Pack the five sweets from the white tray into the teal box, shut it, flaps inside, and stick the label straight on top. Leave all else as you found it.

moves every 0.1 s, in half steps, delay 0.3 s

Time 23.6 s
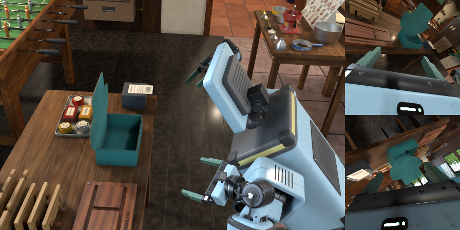C536 R529696581430552451534463413110e582729653 L526700449424532557546465581110e560751385

hold
R500498500 L500496500
R502490500e502490500 L500490498e504490500
R502482500e506482500 L502482498e506484500
R502474500e510474498 L502474498e508476500
R502468500e510468498 L502468500e508470500
R502460498e512460498 L502460500e510462500
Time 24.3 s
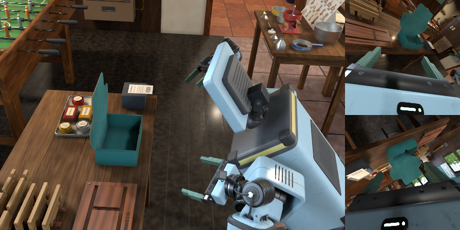C536 R530694581430552451534463413110e582726653 L526698449424532557546465581110e561749384

R500454498500500502500e512454496 L500454500e512456498
R500446500e510450496 L500448500500500502500e514448496
R500448502e506452496 L500450500e512450494
R500458500e506460496 L500458500e510458496
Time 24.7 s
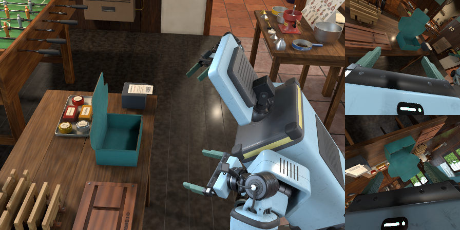C536 R530687580430552451534463413110e584720653 L527691449424532557546465581110e563743384

R500464500e508462496 L500462500e508462500
R500462500e510460498 L500462502e506462500
R500462500e508462498 L500462502e506464500
R500462500e506460496 L500462500e508462500
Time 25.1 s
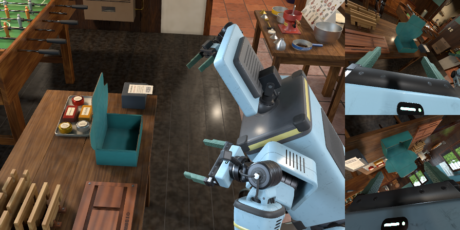C536 R530676580430552451534464413110e585710652 L527680449424531557547466581110e565733383

R500458500e506458496 L500458500e508458498
R500458500e506458498 L500460500e506460500
R500458500e506458496 L500458500e506458498
R500460500e506460498 L500460500e506460498
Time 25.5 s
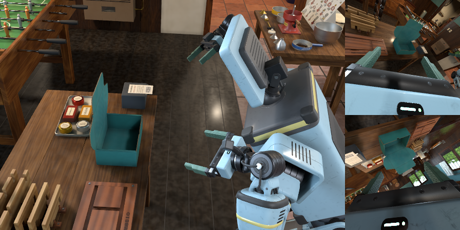C536 R530668580430552451534464413110e587702651 L527672449424531557547466581110e567724383

R500462500e506460498 L500460500e506460498
R500462500e506462498 L500462500e504462500
R498458500e504458496 L500458500e504458498
R498458500e504458496 L500458500e504458498
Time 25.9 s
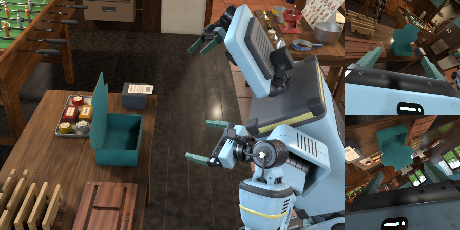C536 R530659580430552451534464413110e588693650 L527663449424531557547466581110e568715382

R500458500e504458496 L500458498e506456498
R500460500e504460498 L500460500e504460498
R500460500e504462498 L500462500e504460498
R500462500e504462498 L500462500e504462498
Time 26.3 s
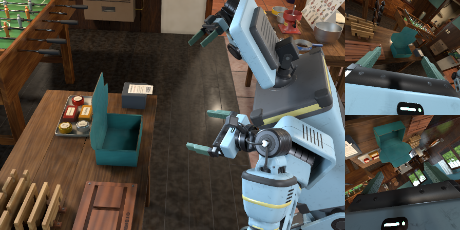C536 R530650580430552451534464413110e589684650 L527654449424531557547466581110e569706382

R500464500e506464498 L500462500e504464500
R500458502e506458498 L500458500e504458500
R500456502e506456498 L500458500e504458500
R502454500e506454498 L500456500e504456498
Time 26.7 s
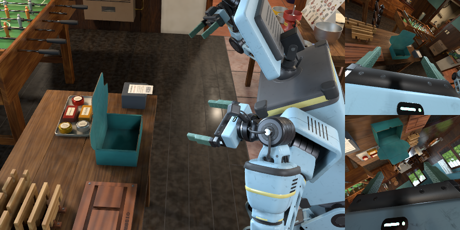C536 R530641580430552451534464413110e590675649 L527645449424531557547466581110e570697382

R502460498e506458498 L500458500e504458500
R500460500e508458498 L500456500e506458500
R500454500e510454498 L500454500e508456500
R500454500e512452498 L500454500e508456500
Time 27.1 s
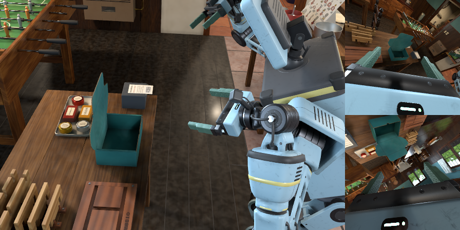C536 R530632580430552451534464413110e591666648 L527636449424531557547466581110e571688381

R500460500e514454498 L500460500e508462502
R498468500e518460500 L500468500e508470506
R498476500e518468500 L498476500e508476506
R498484502e512478500 L498484500e508482502
